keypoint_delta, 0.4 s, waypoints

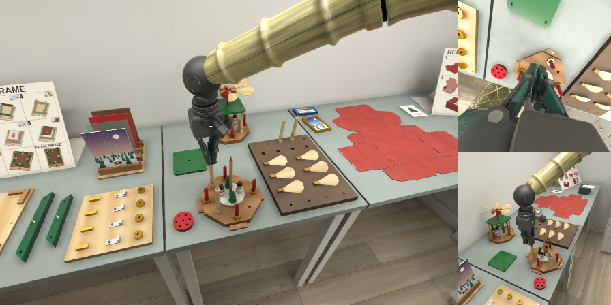R -57 426 477, 0 100 0, 94 0 34, 3. Camera 575, 0 66 75, 100 0 0

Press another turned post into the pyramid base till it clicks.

R500517499505499503497499500
